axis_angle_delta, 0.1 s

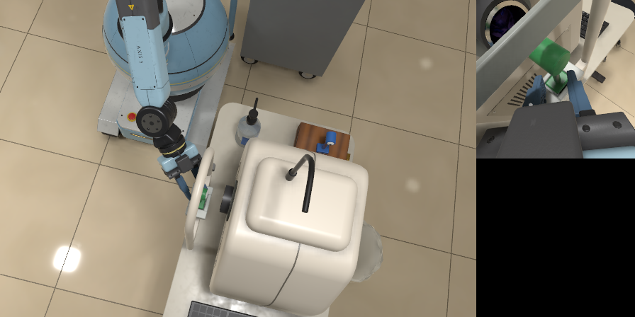R 731 331 250, 53 57 -63, 73 -68 1, 34. Camera 997 399 1355, -32 2 -95, -23 97 9

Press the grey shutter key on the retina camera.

position: -2.6 -3.1 0.7; rotation: -0.04 0.41 -0.91 3.4; gripper: 3.1
